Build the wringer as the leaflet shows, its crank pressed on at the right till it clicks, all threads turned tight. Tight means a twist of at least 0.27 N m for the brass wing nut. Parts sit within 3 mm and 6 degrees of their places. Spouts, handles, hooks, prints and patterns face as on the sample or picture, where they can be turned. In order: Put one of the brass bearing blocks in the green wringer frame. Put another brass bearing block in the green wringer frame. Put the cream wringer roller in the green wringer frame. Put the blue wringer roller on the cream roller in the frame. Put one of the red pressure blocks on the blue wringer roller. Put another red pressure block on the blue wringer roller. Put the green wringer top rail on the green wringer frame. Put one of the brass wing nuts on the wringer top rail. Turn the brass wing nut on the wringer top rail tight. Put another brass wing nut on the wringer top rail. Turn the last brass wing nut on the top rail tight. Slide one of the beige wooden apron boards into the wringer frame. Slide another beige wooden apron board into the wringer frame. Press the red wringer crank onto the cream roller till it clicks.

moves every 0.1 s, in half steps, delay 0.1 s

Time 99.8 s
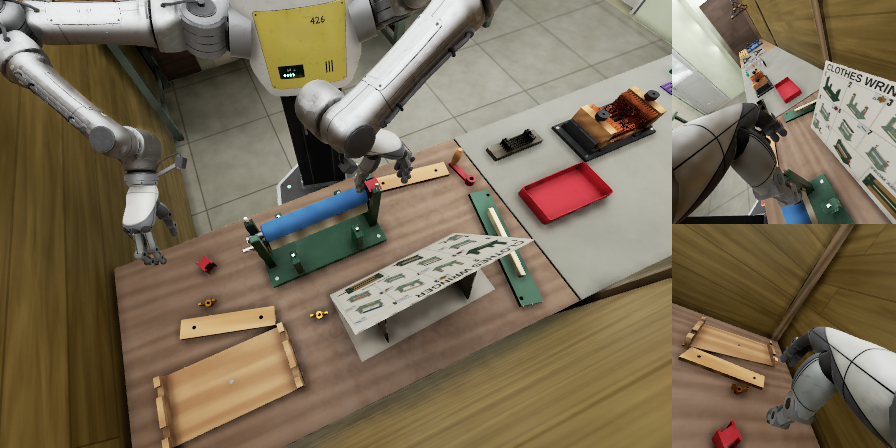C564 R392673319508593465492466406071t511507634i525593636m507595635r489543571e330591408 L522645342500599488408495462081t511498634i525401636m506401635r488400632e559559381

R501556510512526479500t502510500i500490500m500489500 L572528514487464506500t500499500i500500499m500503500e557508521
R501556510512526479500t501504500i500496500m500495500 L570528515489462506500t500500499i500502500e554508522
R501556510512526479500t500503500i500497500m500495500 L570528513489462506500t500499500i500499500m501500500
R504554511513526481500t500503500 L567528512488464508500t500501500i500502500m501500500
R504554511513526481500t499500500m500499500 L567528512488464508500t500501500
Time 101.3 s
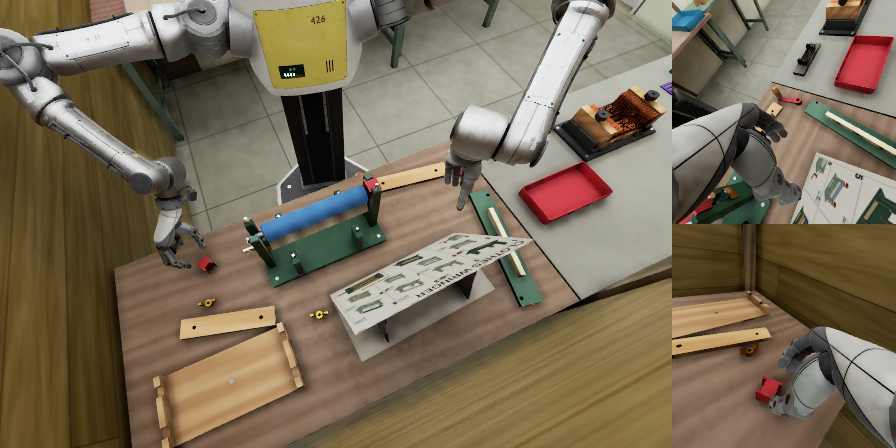C564 R394702325532592477442500418045t514520634i525581635m507582635r489543572e334603393 L571666346505592462484463408077t511496634i525403635m507402635r489402632e602572403

L551530502495462510500
L549530501495464510500e533538525
L547530501497464511500e533542523
L547530501497462511500
L544530498497462511500
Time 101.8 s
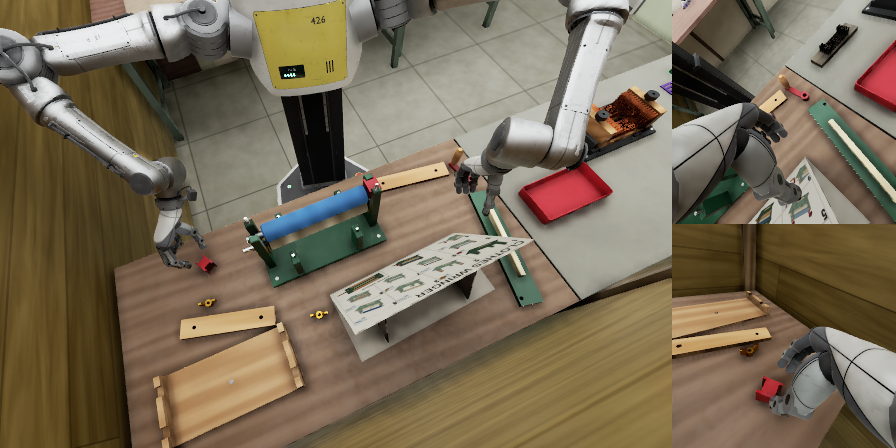C564 R394702325532592477442500418045t514520634i525581635m507582635r489543572e334603393 L583673346510592461519460410077t511496634i525403635m507402635r489402632e611581410

L541530497497462511500
L539528498500464513500
L537528498500464513500
L536528494500462513500
L536528494502462512500
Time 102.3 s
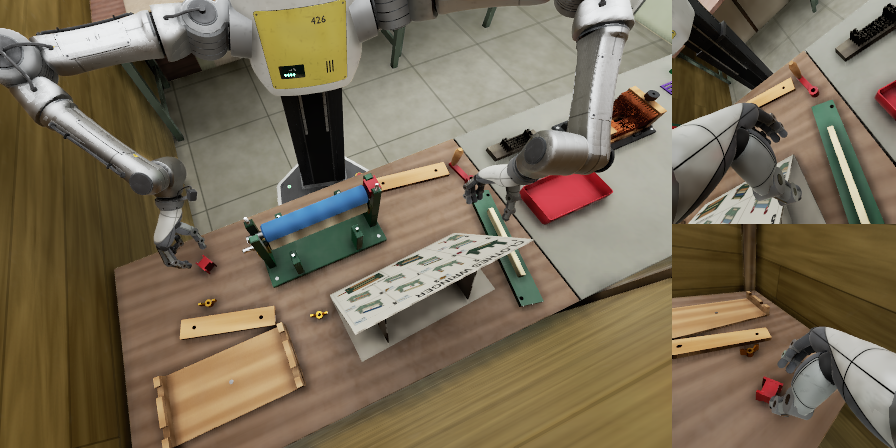C564 R394702325532592477442500418045t514520634i525581635m507582635r489543572e334603393 L594680345512593465552464422077t511495634i525403635m507402635r489402632e616588414

L534528493504464511500
L530528494504464511500
L527528493504462511500
L527528493504462511500
L527528491504464511500
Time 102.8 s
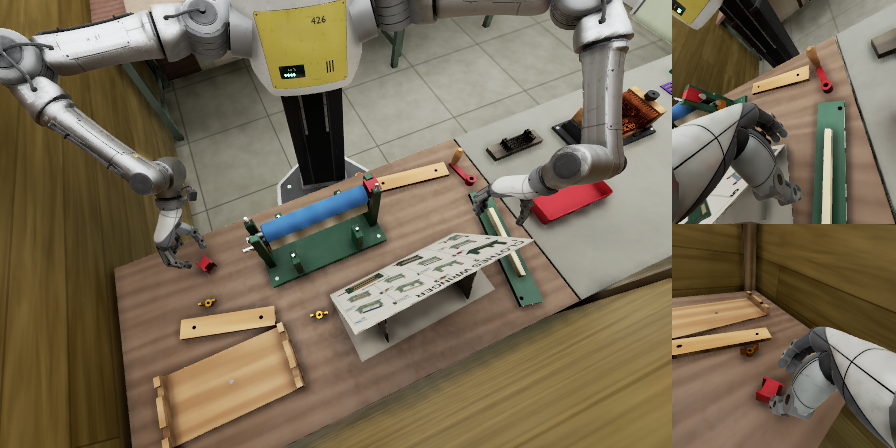C564 R394702325532592477442500418045t514520634i525581635m507582635r489543572e334603393 L602687343513595473578474443077t511495634i525403635m507402635r489402632e618595415

L526528489506464511500e499526485
L523526488506464511500e498522486
L520526489508464510500
L520528489508464510500
L520528489508462512500
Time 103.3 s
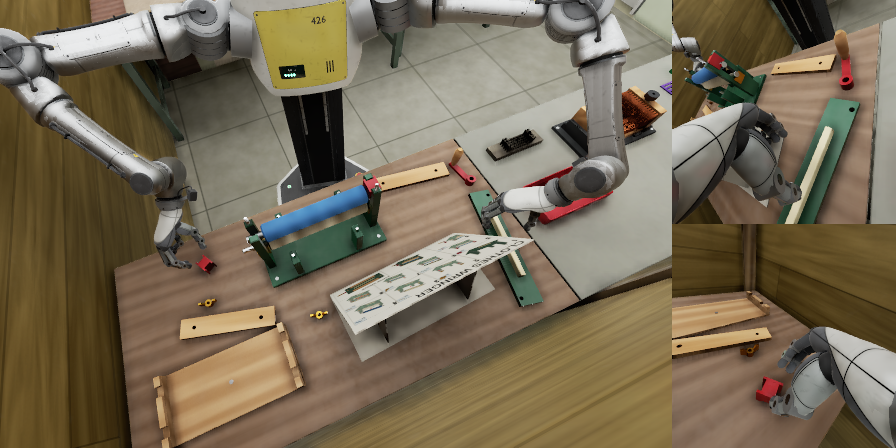C564 R394702325532592477442500418045t514520634i525581635m507582635r489543572e334603393 L608694340510598483594485471077t511495634i525403635m507402635r489402632e618602413

L517526488508462512500
L515526487509464510500
L514526485509464508500
L512528486509464510500
L513524487509468510500
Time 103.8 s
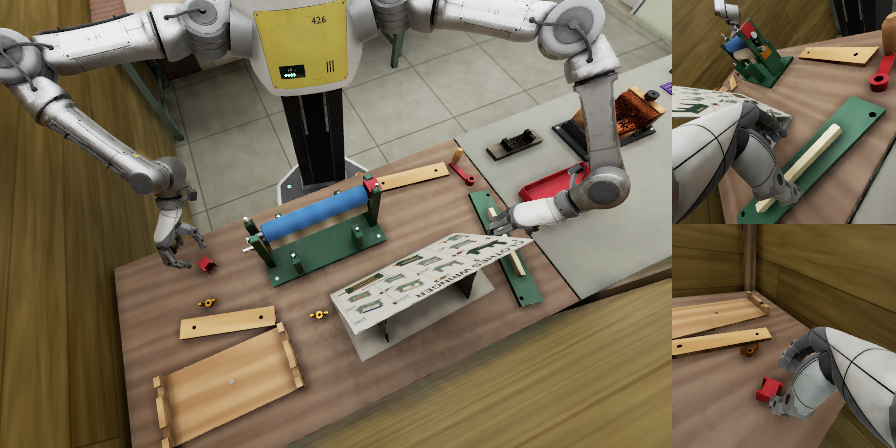C564 R394702325532592477442500418045t514520634i525581635m507582635r489543572e334603393 L612701337504600495600496503077t511495634i525403635m507402635r488402632e618610410

L511520490506472506500
L506514494503482503500
L502506499501492502500
L499502503500498500500
hold
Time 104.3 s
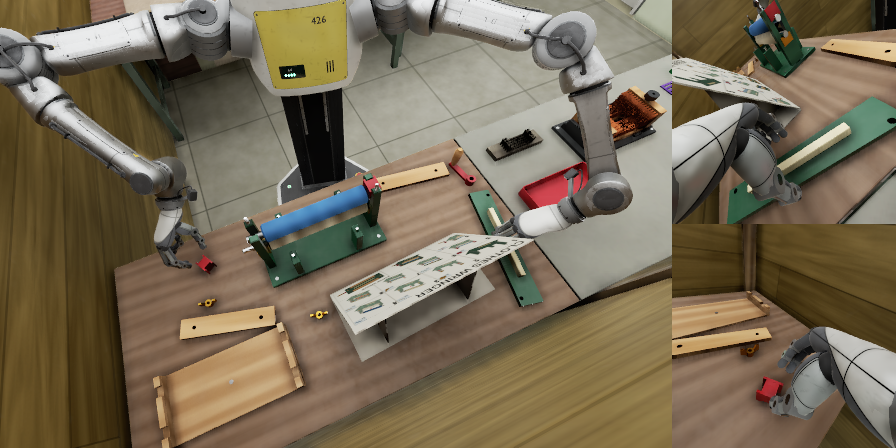C564 R394701325532592477442500418045t514520634i525581635m507582635r489543572e334603393 L614705335500600500598500519077t511495634i525403635m507402635r489402632e617616408

hold
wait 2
R499502503 L496500501
hold
hold
R498502501
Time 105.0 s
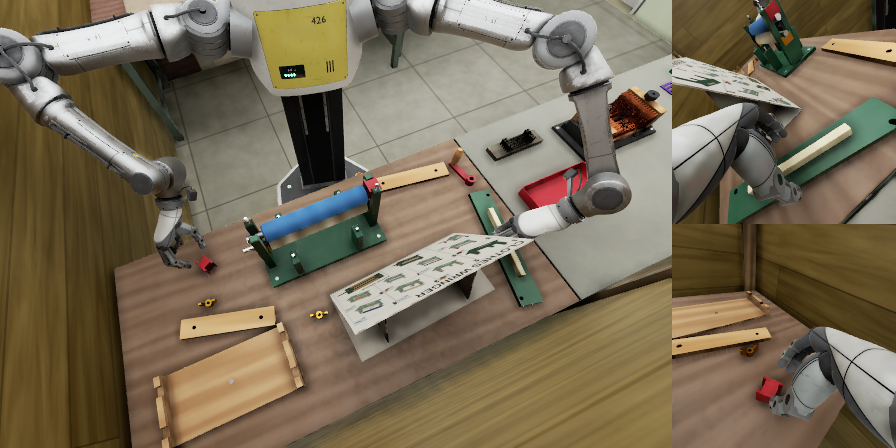C564 R394702325532592477442500418045t514520634i525581635m507582635r489543572e334603393 L614705335500600500598500520077t511495634i525403635m507402635r489402632e617616408

hold
R501506502
R504514501
R507526496
R510538492
R512542492 L500500500
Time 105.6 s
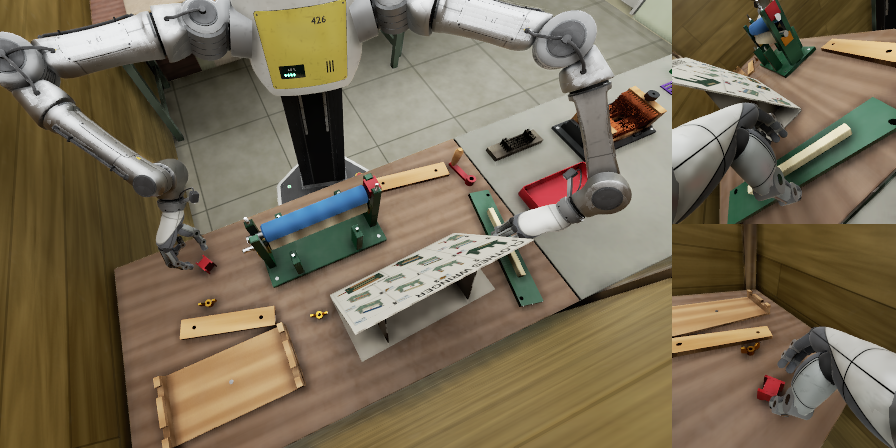C564 R394704324532592477442500418045t514520634i525581635m507582635r489543572e335605391 L614705335500600500598500520077t511495634i525403635m507402635r489402632e617616408

R513536494
R509528497
R504516499
hold
hold
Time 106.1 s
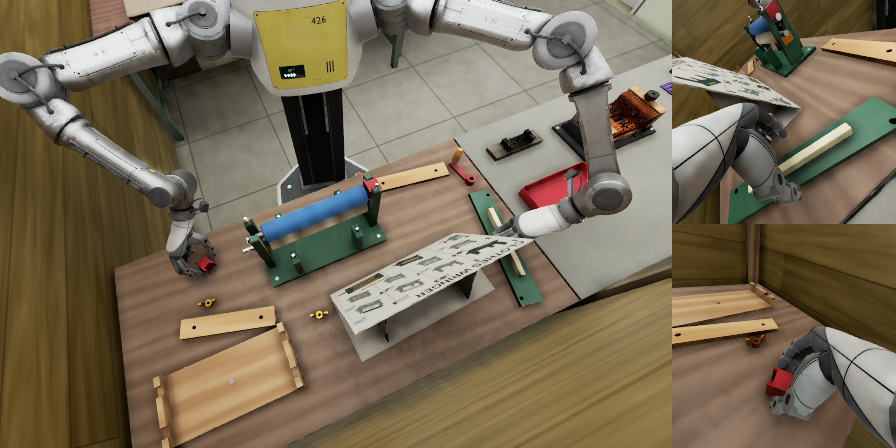C564 R397712322532592477442500418045t514520634i525581635m507582635r489543572e337611386 L614705334500600500598500519077t511495634i525403635m507402635r489402632e617616408

Rt500502500i500498500m500498500
Rt501505500i500494500m500495500
Rt501509500i500491500m500492500
Rt502510500i500490500m500490500
Rt500503500i500495500m500495500
Rt500499500i500499500m499500500
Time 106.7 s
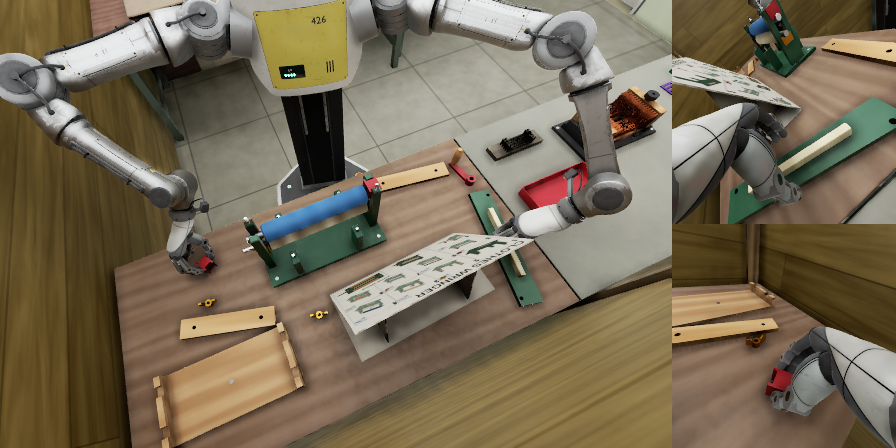C564 R397712322532592477442500418029t515528634i526573636m507574635r489543572e337611386 L614705334500600500598500519077t511495634i525403635m507402635r489402632e617616408

Rt501509498i499496499m500497499r500500498
Rt502518495i499492497m500494497r500500497
Rt502521494i499490497m500491496r500500497
Rt502520494r500500497
R499498503t502520494i499489497m499490497r500500497
R499488503t502520494r500500497
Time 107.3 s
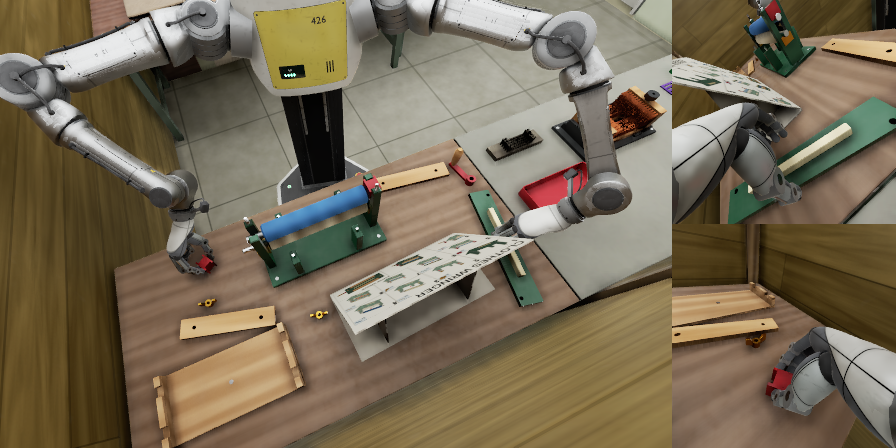C564 R397712322532592477442500418027t515529634i526572635m507573635r489543568e337611386 L614705334500600500598500519077t511495634i525403635m507402635r489402632e617616408

R501476502t502520494r500500497
R500466500t502520494r500501497
R500460500t502520494r500501497
R499464503t502520494r500501497
R499474503t502520494r500501498
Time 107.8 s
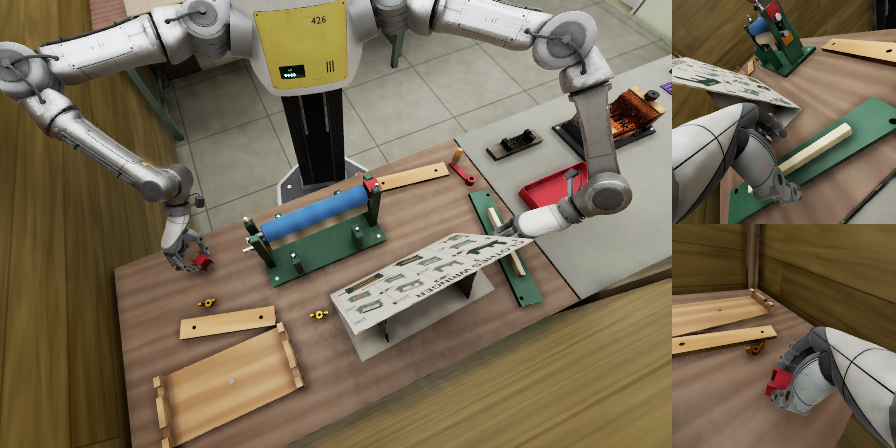C564 R397704322532592477442500418027t515529634i526572635m506572635r489544563e336607388 L614705334500600500598500519077t511495634i525403635m507402635r489402632e617616408

Rt502520494
R501498502t502520494i498489497r500502499
R501502502t502520494e503490495
Rt501520494
Rt501520494
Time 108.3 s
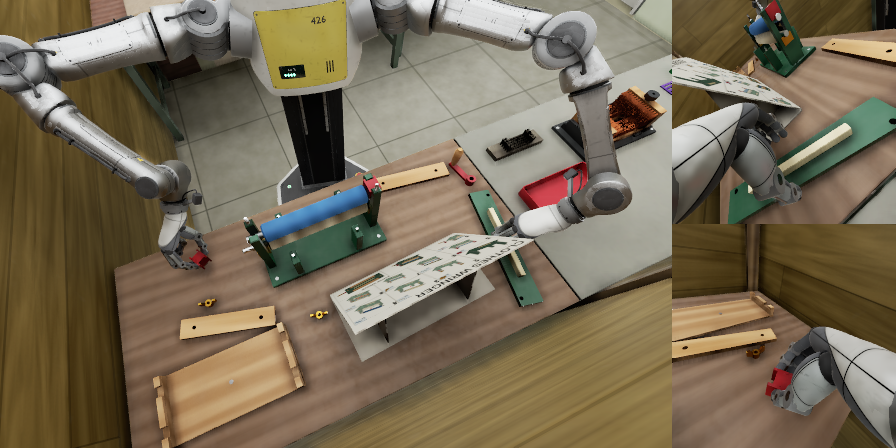C564 R397702322532592477442500418027t515529634i525572635m506572635r489547560e336604389 L614705334500600500598500519077t511495634i525403635m507402635r489402632e617616408

Rt501520494
R501498502500502500500t501520494
R511486501500504500500t501520494
R523470501500508500500t501520494
R538450500500516500500t501520494
R546430498500524500500t501520494
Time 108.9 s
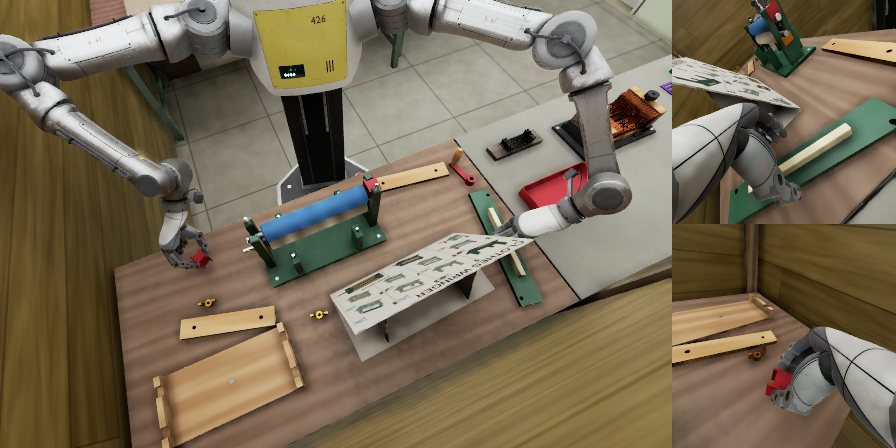C564 R399699322531592477440500420027t515529634i525572635m506572635r489547560e337603388 L614705334500600500598500520077t511495634i525403635m507402635r489402632e617615408

R548414493501528502500t501520494
R547406491501530502500t501520494
R553404493500532500500t501520494e550466448
R558406498500532500500t501520494e559464443
R568414503500528500500t501520494e570468437
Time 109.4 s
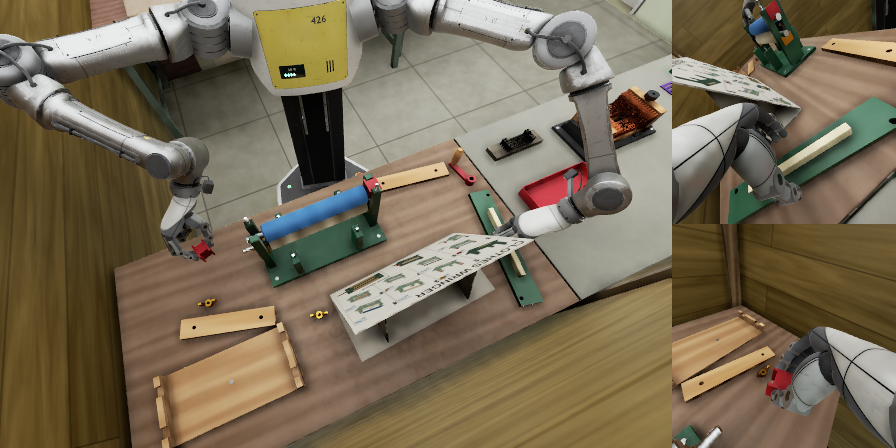C564 R411678320524592470422500437027t515529634i525572635m506572635r489547560e345597379 L614705334500600500598500519077t511495634i525403635m507402635r489402632e617615408

R579424510501524502500t501520494
R587434516501522502500t501520494
R591444521500520500500t501520494
R590452525500516500500t501520494e604458445
R580462524500512500500t501520494e599442461 L497500503
